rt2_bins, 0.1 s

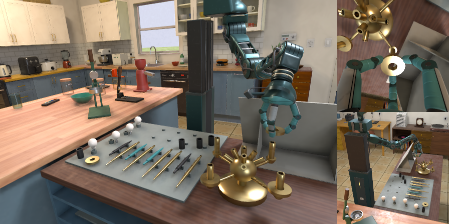R 354 -548 186, 0 1 -100, 16 99 1, 51, tips 0 -34 152, 29 17 152, -29 17 152. Base. Camera 387 -1278 481, -48 82 -31, 87 49 -6

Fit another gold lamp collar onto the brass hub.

0 127 128 123 128 128 128 193 128 128 128 128 128 128 128 128 128 128 128 128
